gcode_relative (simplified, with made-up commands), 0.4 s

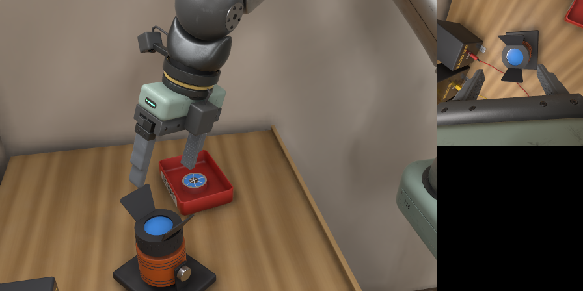R 595 73 224, 30 4 -95, -74 -62 -25, 86. Camera 600 577 591, -13 -82 -56, -99 16 -1

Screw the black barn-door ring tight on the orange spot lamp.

G91 G1 X-17.2 Y-1.1 Z13.2 A-4.6 B-6.6 C12.3 S86.0
